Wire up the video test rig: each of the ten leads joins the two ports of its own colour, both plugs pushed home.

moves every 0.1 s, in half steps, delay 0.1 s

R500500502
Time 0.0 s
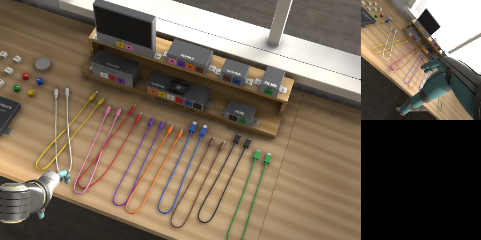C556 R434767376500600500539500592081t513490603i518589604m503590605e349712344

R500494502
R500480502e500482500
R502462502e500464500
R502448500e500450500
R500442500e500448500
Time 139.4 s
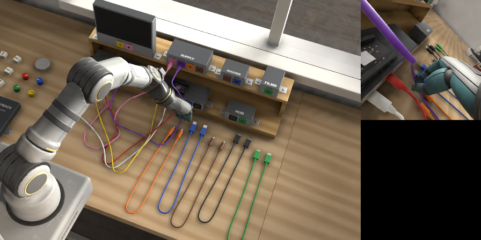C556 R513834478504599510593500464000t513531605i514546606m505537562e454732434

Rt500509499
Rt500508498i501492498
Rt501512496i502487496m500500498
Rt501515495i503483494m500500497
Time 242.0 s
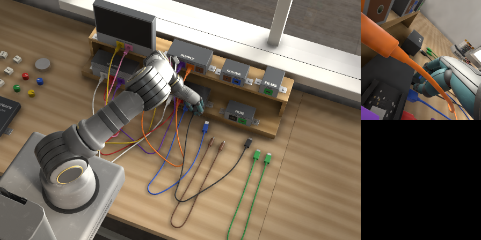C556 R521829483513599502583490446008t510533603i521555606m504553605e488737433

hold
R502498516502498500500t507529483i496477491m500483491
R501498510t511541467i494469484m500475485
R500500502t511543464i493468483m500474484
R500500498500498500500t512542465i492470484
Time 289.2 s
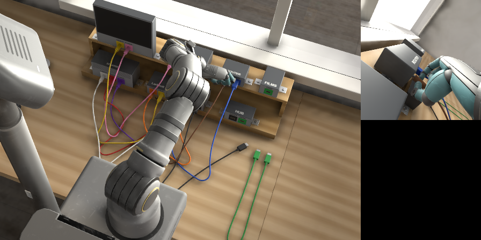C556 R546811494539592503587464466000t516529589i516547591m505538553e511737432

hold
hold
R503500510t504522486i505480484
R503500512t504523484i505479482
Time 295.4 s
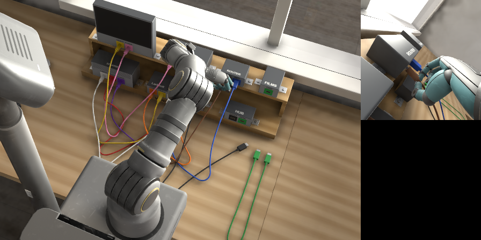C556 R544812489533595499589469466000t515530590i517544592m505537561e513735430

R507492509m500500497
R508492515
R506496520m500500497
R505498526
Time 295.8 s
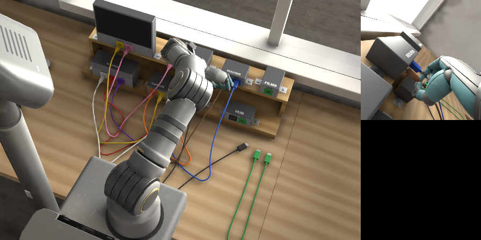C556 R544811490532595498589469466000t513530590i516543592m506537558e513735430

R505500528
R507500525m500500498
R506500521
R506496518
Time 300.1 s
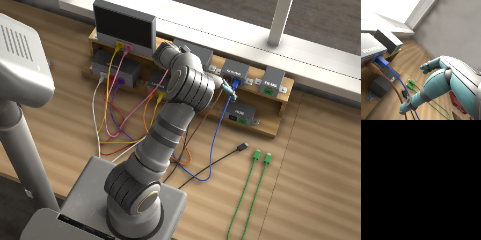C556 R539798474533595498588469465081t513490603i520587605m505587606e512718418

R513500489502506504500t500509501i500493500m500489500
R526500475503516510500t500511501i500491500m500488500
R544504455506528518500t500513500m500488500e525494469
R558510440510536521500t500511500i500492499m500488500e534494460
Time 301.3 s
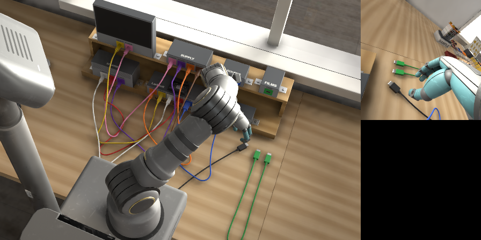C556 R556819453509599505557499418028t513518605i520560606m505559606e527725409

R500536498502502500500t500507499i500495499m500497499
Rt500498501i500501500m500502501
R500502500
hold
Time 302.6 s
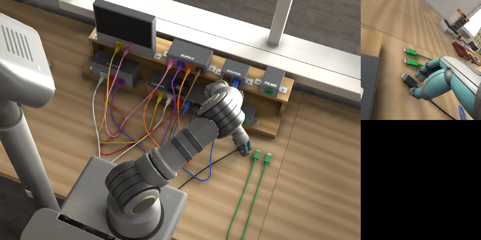C556 R558838453509599506554500416024t513521605i520558605m505558605e531738415

hold
Rt500504500i500498500m500497500
Rt500506500i500495500m500495500
Rt500506500m500495500
Rt500506500i500495500m500495500
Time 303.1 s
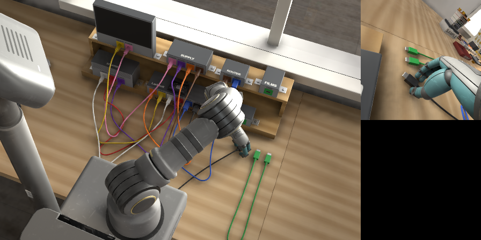C556 R558839453509599506554500416020t513524605i520556605m505556605e531738415

Rt500506500i500495500m500495500
Rt500501499i501500500m500495500
Rt500500499i500501500m500495500
Rm500495500
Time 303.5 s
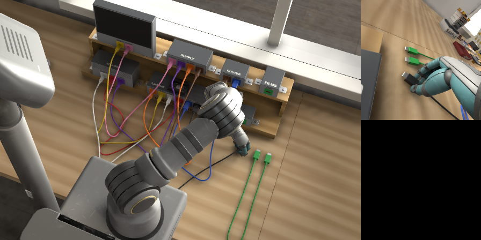C556 R558839453509599506554500416012t513527605i520553606m505550605e531738415

Rt500502500i499498500m500499500
Rt501511497i499494498m500497498
Rt502519494i499490497m499494496
Rt502523491i499489496m499491495
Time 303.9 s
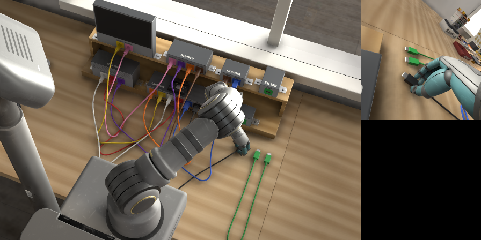C556 R558839453509599506554500416010t513527605i520553605m505548605e531738415

Ri498489496m499490495
R502500500
hold
hold
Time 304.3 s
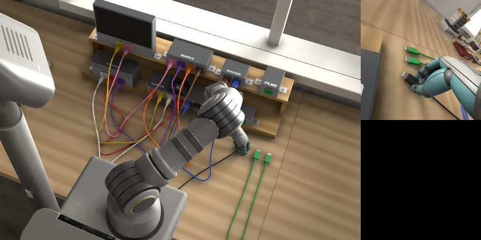C556 R558839454509599506554500416009t513529604i520552605m505548605e531738415

R500502500
hold
hold
R498482500500498500500
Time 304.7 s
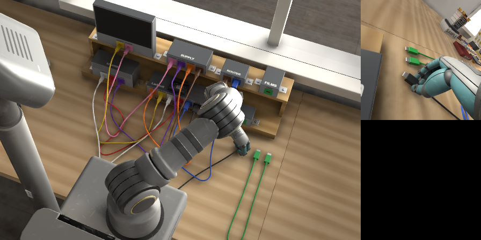C556 R558839454509599506554500416009t513529604i519552605m505548605e531739415

R496462500498492500500
R488450501498478498500
R480452502496464498500
R472464505496454496500e484456483
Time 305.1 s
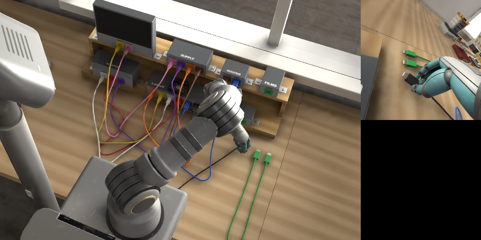C556 R557834454509599506559499419009t513529604i519552605m505548605e529734414

R468478505496450496500
R463488508496450496500
R459492512498452496500
R459496512498458496500
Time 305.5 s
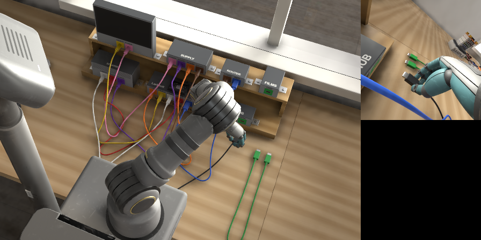C556 R552829454509599506580496440009t513529604i519552605m505548605e526727412

R467498511498468498500
R481500508498480500500
R492500505500492500500
hold
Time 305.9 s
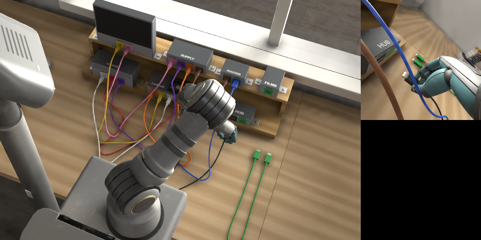C556 R545828457510599507591494459009t513529604i519552605m505548605e523724412

hold
hold
R505502514498500500500
R511504527
R516504541
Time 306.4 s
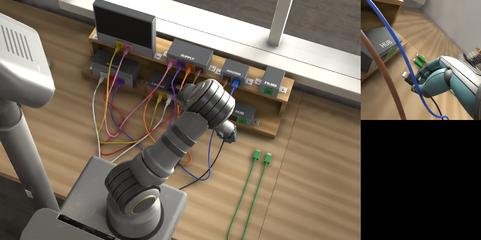C556 R546829458510599506591494460009t513529604i519552605m505548605e523725413

R516502543e506528520
R514500537500502498500e506524516
R511500529
R506500518500500500500
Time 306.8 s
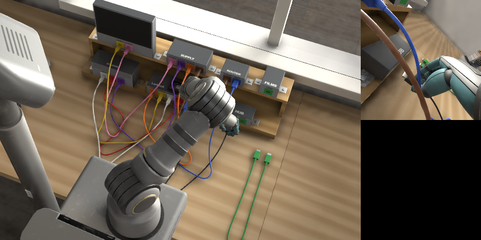C556 R548829465510599506591493459009t513529604i519552605m505548605e524729416

hold
hold
hold
R503498506
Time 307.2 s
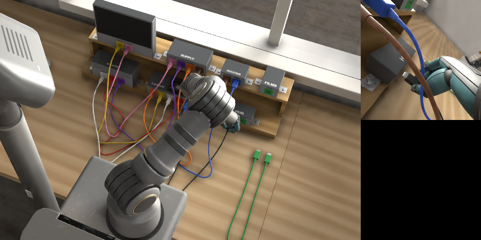C556 R549829466510599506591493459009t513529604i519552605m505548605e524729417

R505498512
R505500514
R505500514
R503498514
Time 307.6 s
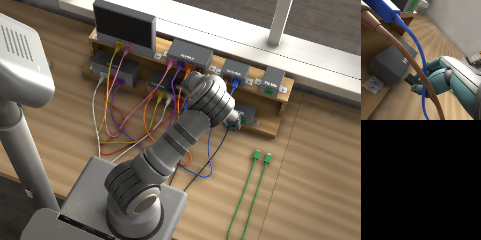C556 R550829468510599506591493459009t513529604i519552605m505548605e524730417

R503498512
hold
R501500508
hold
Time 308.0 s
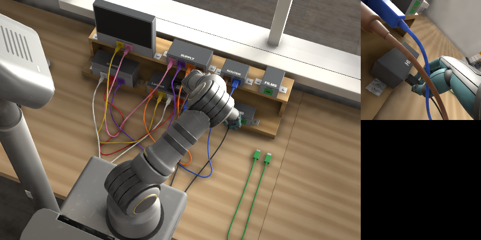C556 R550829469510599505591493459009t512529604i519552605m504548605e524731418

R501500506
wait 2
R499498512
R498498516
R498498522
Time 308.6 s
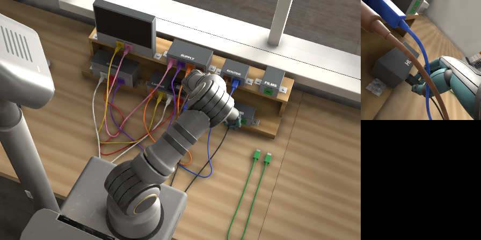C556 R550829470510599505591493459009t511529604i519553605m504548605e524731418

R501498526
R503498526
R505498526
R504500522
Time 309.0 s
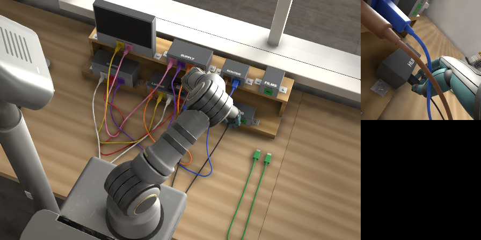C556 R550829471510599504591493458008t512530604i519554606m504548605e524733420

hold
hold
hold
R499498508502498500500t505525488i499484494m501487493
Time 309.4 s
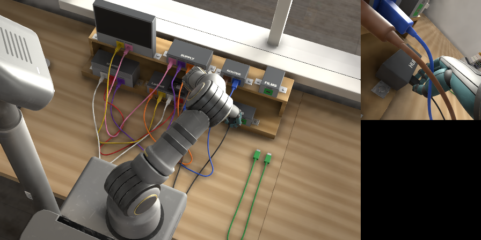C556 R550829472510599504591493458008t510530604i519554606m504549605e524733420

R500498500500500500500t507531483i498480492m500483491
R500498498t505523489i499485495m500489494
R500498502t502506497i499495498m499499498
Rt501494500i500502499m500507500
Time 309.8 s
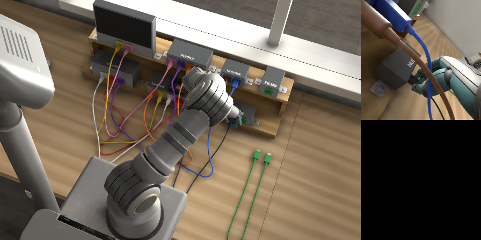C556 R550829471510599504591492458008t512530604i520553606m506548605e524732420

Rt501492501i500503500m500508501
Rt501492501i500502500m500508501
Rt500495501m500506501
Rt500497500
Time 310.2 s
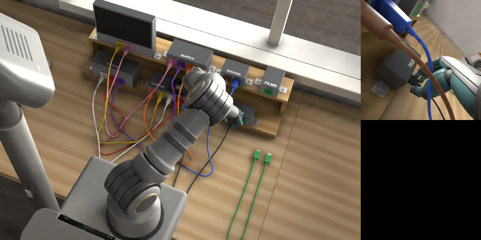C556 R550829471510599504591493458020t513524604i520556605m505556605e524732420

R500498498m500499500
R497488490
R492476479
R486464463t500501500e499460468
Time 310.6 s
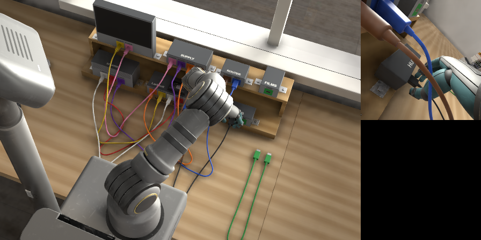C556 R550828471510599504591493458023t513521604i520557605m505557605e524731419

R481458452
R478458442
R478462442t500501500
R481470448
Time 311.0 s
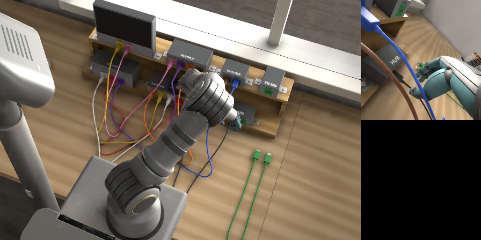C556 R546821462510599505591493459022t513522604i520557605m505556605e521720411

R486478459
R492488477
hold
hold
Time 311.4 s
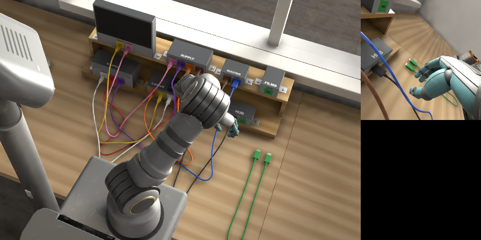C556 R544817455510599505591493458021t513522604i520557605m505556605e519716407

hold
R517498492500498500500t500498500i500502500m500502500
R535498484502496502500
R561498472504492502500i500501500e512490461
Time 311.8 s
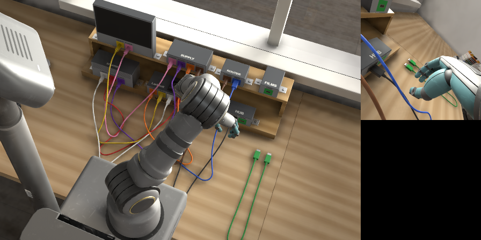C556 R545817454510599505591493459023t513522604i520557605m505557605e519716407

R579500464506490503500
R594504456505490506500
R598512454505490506500
R584530459505492506500
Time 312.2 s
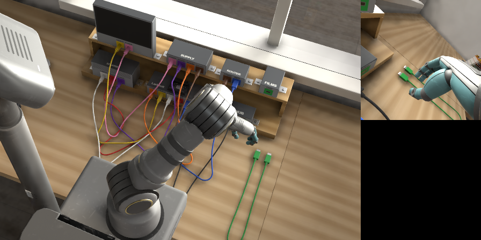C556 R559817448507599508593496464025t513520604i520558605m505558605e522714400

R565546467503494506500
R538552482502496504500e536534494
R519546492
R506528497
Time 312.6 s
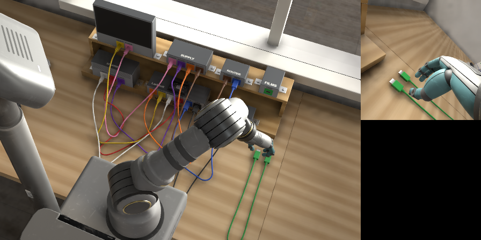C556 R570825443503599510595500468025t513520604i520558605m505558605e527718396

R502512500500500500500
R500502500
hold
hold
R501516510500502500500
